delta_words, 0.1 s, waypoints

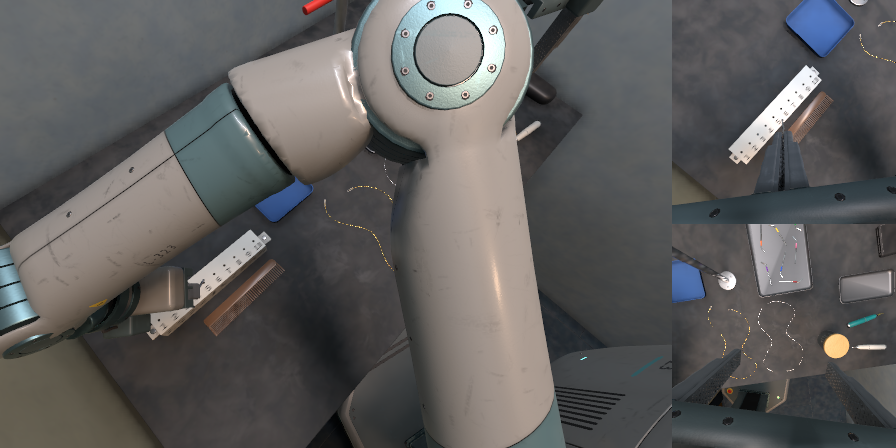R 291 341 405, 0 100 0, 88 0 48, 128. L -185 519 92, 12 97 20, 98 -15 11, 3. Camera 644, 9 92 38, 100 -9 0

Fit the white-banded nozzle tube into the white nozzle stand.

R right 0 L left 69 down 14 near 40 tipnear 18 ccw 8 tipleft 1 close 3
